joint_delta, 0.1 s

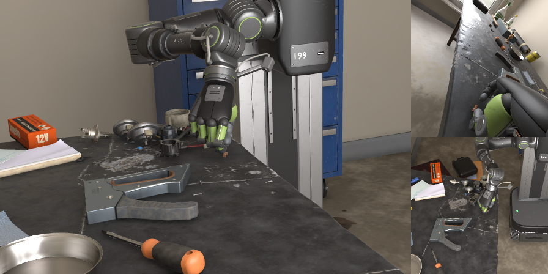R joints 162 97 22 115 -122 -79 58, 462 -356 14, -7 4 -100, 82 -56 -8, 11, tips 19 32 97, 21 69 97, 6 50 71, -12 46 63, -26 44 58. Torso joints 573. Camera 1653 -757 429, -91 28 -30, 31 95 -5

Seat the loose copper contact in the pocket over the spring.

R466493518499500518507501t500499500i500500500m500500500r500500500l501500500
